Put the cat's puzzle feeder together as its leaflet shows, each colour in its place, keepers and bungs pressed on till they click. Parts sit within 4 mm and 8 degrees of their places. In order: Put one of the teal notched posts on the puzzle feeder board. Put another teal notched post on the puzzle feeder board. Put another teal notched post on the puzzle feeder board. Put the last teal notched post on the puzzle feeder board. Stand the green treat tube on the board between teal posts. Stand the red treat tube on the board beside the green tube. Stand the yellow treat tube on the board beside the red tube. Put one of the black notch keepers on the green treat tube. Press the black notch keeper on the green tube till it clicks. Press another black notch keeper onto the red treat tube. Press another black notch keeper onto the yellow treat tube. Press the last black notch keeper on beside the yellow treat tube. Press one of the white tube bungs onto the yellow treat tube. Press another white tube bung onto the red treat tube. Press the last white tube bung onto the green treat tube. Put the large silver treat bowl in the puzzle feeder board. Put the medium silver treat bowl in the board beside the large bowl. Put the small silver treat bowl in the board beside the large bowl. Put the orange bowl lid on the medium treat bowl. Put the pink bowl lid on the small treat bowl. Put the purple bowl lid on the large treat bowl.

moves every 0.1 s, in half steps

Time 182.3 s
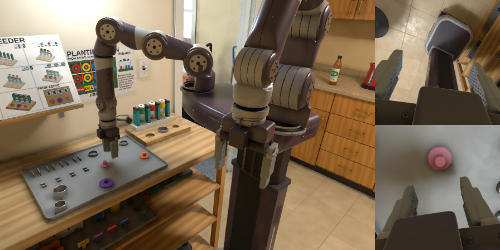C525 R422646489500600498432501574061e435520491 L532581365500600500420500560094e560472403

R459496440
R448492423
R443496408
R441496404
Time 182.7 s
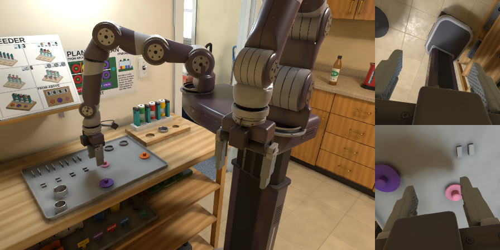C525 R410645472500600500433500574061e435522478 L532581365500600500420500560094e561473404

R440496402
R438496403
R439496405
R439496405496500502500
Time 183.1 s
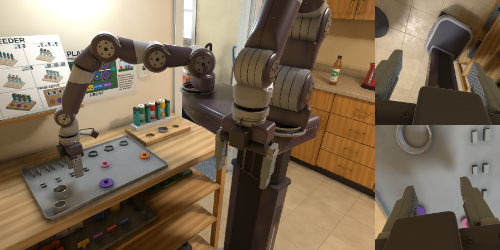C525 R399645455500600501433500574061e436530466 L532581365500600500420500560094e561473404

R446496413
R456498430
R472498453
R487498479
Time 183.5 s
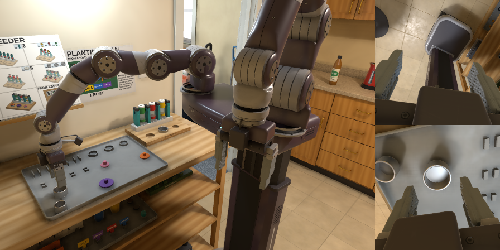C525 R389645439500600500433500574061e437541459 L532581365500600500420500560094e561473404

hold
R501498502
hold
hold
hold
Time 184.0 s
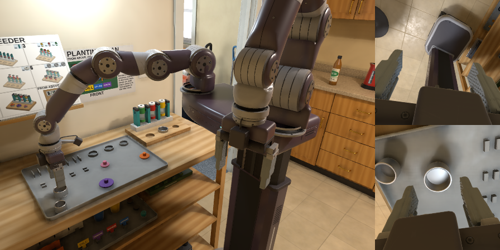C525 R389645439499600499433500574061e437541459 L532581365500600500420500560094e561473404

R503498501
hold
hold
R504518504502500499500
R507540505
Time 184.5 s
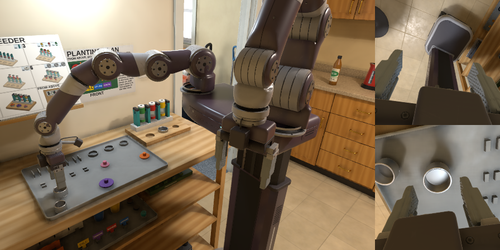C525 R389647440500600500433500574061e437542459 L532581365500600500420500560094e561473404

R506546504
R503538501500498500500
R503522501
hold
